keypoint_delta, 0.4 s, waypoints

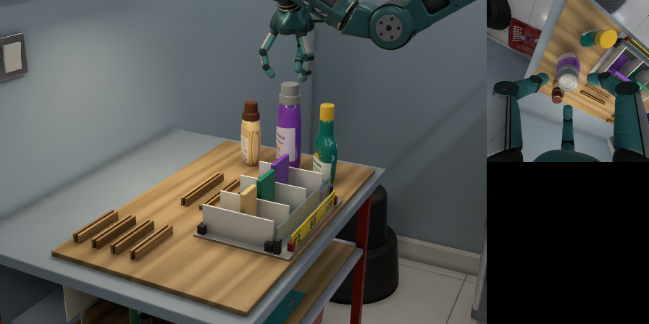R 110 404 1527, 0 100 0, -45 0 -89, 71, tips 0 -44 153, 38 22 152, -38 22 152. Base. Camera 1519, 0 38 92, 100 0 0

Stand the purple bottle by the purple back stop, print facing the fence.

R501531499491499487505499513t500509500i493496500m507496500 B500500500
